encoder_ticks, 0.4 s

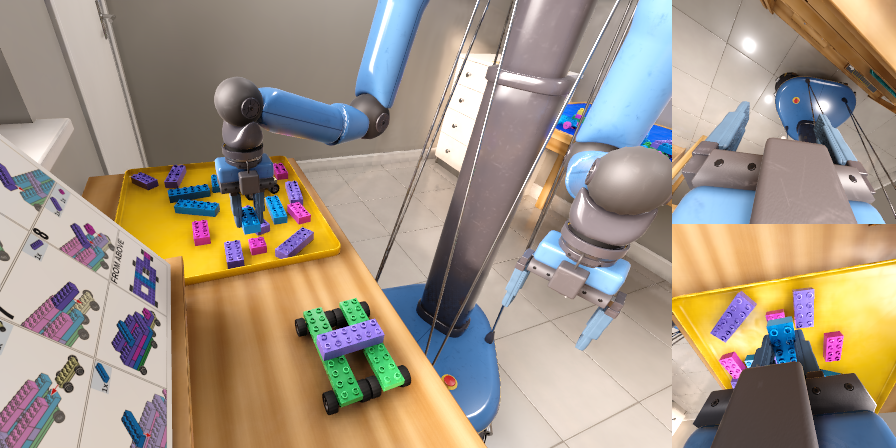R joints 3 7 103 -1 -110 -72, 472 -240 83, 0 -1 -100, 93 -37 0, 31. L joints 12 -20 132 0 -111 -12, 296 261 94, 0 0 -100, 0 -100 0, 94. Torso joints 664. Base. Camera 773 262 472, -61 -55 -57, -70 71 7
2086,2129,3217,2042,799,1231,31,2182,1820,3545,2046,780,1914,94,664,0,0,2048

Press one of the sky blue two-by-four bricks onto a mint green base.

1938,2180,3155,2048,810,1387,1,2183,1821,3545,2047,780,1913,94,664,0,0,2048
